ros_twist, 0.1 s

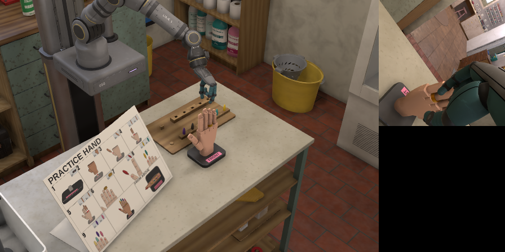R 597 134 204, 5 -23 -97, 100 -4 6, 17, tips 13 20 105, 13 64 105, 5 37 63. Base. Camera 1618 -879 1251, -57 52 -63, 67 74 0

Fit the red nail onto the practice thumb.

twist: {linear: {x: -0.128, y: 0.071, z: -0.186}, angular: {x: -0.33, y: -0.12, z: -0.10}}
gripper: {position: 0.010}
thumb: {thumb_x: 0.000, thumb_y: -0.034, thumb_z: 0.000}
index: {index_x: 0.000, index_y: -0.034, index_z: 0.001}
middle: {middle_x: 0.000, middle_y: 0.000, middle_z: 0.000}
cmd_vel: {linear: {x: 0.000, y: 0.000}, angular: {z: 0.00}}
